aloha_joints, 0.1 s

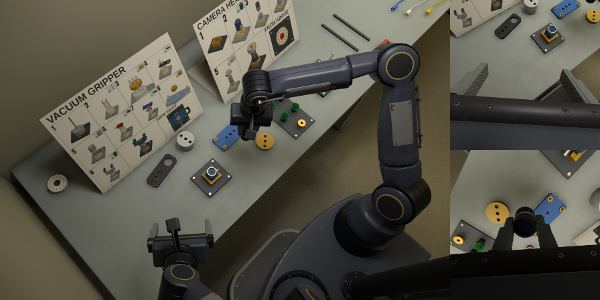R joints 10 44 46 89 131 -77 -85, 488 -89 130, 0 0 -100, 71 70 -1, 32. L joints 1 -10 -16 123 22 42 104, 392 250 218, 51 -43 -74, -64 -76 0, 110. Torso joints 510. Base. Camera 221 344 1064, 26 -33 -91, -70 -71 6
[0.017, -0.180, -0.281, 2.139, 0.384, 0.736, 1.809, 1.00, 0.170, 0.772, 0.806, 1.553, 2.283, -1.346, -1.475, 0.29, 0.510, 0.000, 0.000, 0.000]

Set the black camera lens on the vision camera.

[0.017, -0.180, -0.281, 2.138, 0.384, 0.737, 1.809, 1.00, 0.051, 0.847, 0.802, 1.491, 2.265, -1.368, -1.553, 0.20, 0.510, 0.000, 0.000, 0.000]
